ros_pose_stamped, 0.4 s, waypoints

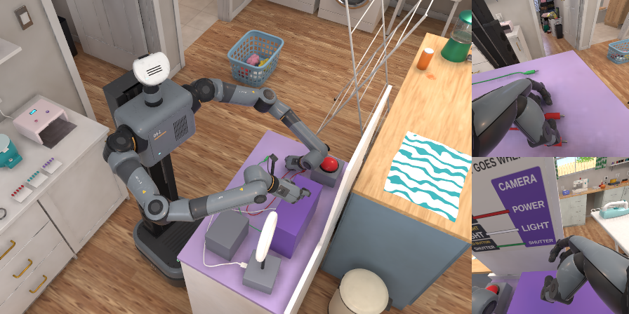R 648 161 1168, -5 72 -69, 100 -1 -9, 15, tips 17 25 108, 26 69 109, 6 44 75, -13 41 67. L 465 464 853, 1 43 -90, 93 32 16, 16, tips 17 -24 107, 26 -69 109, 6 -44 74, -13 -40 67. Base. Camera 1041 -643 2421, -41 47 -78, 75 67 1
right_pose: {position: {x: 0.6476, y: 0.1609, z: 1.1678}, orientation: {x: -0.665, y: -0.634, z: -0.251, w: 0.305}}
right_gripper: {position: 0.0153}
right_thumb: {thumb_x: 0.0172, thumb_y: 0.0245, thumb_z: 0.1076}
right_index: {index_x: 0.0260, index_y: 0.0687, index_z: 0.1087}
right_middle: {middle_x: 0.0056, middle_y: 0.0439, middle_z: 0.0754}
right_ring: {ring_x: -0.0131, ring_y: 0.0406, ring_z: 0.0668}
left_pose: {position: {x: 0.4650, y: 0.4639, z: 0.8533}, orientation: {x: -0.553, y: -0.804, z: -0.184, w: 0.120}}
left_gripper: {position: 0.0156}
left_thumb: {thumb_x: 0.0174, thumb_y: -0.0240, thumb_z: 0.1073}
left_index: {index_x: 0.0259, index_y: -0.0686, index_z: 0.1091}
left_middle: {middle_x: 0.0056, middle_y: -0.0436, middle_z: 0.0743}
left_ring: {ring_x: -0.0131, ring_y: -0.0402, ring_z: 0.0665}
base: {forward: 0.0000, left: 0.0000, turn_left: 0.000}

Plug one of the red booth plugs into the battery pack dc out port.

right_pose: {position: {x: 0.6478, y: 0.1609, z: 1.1678}, orientation: {x: -0.665, y: -0.634, z: -0.251, w: 0.305}}
right_gripper: {position: 0.0157}
right_thumb: {thumb_x: 0.0173, thumb_y: 0.0243, thumb_z: 0.1076}
right_index: {index_x: 0.0259, index_y: 0.0689, index_z: 0.1087}
right_middle: {middle_x: 0.0056, middle_y: 0.0447, middle_z: 0.0751}
right_ring: {ring_x: -0.0131, ring_y: 0.0407, ring_z: 0.0668}
left_pose: {position: {x: 0.4650, y: 0.4638, z: 0.8502}, orientation: {x: -0.553, y: -0.804, z: -0.184, w: 0.119}}
left_gripper: {position: 0.0160}
left_thumb: {thumb_x: 0.0182, thumb_y: -0.0241, thumb_z: 0.1074}
left_index: {index_x: 0.0262, index_y: -0.0691, index_z: 0.1092}
left_middle: {middle_x: 0.0056, middle_y: -0.0436, middle_z: 0.0744}
left_ring: {ring_x: -0.0131, ring_y: -0.0402, ring_z: 0.0666}
base: {forward: -0.0001, left: 0.0000, turn_left: 0.000}
